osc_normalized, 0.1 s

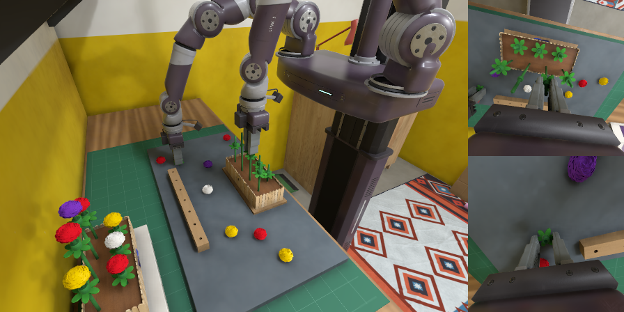R 507 -243 36, 1 0 -100, 10 99 0, 28. L 342 18 189, 0 1 -100, 1 100 1, 14. Base. Camera 643 526 564, -36 -74 -57, -90 44 0

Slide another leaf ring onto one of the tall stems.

[-0.002, -0.005, 0.000, 0.000, 0.000, 0.000, 0.99, -0.002, 0.001, -0.001, 0.000, 0.000, 0.000, 0.08, 0.000, 0.000, 0.000]
